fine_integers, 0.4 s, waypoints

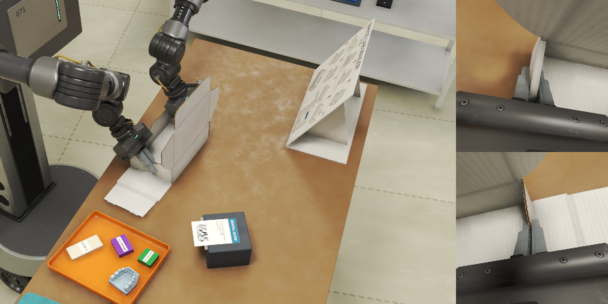R 538 -86 858, 67 0 -74, -1 -100 0, 3. L 561 132 850, 53 -1 -85, -4 -100 -1, 10. Base. Camera 1129 -1029 2067, -25 65 -71, 90 43 7
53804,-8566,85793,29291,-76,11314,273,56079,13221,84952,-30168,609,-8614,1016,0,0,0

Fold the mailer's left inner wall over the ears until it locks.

53913,-8499,85659,29308,-29,11316,0,55985,12954,83352,-30279,845,-8530,743,3,0,-1
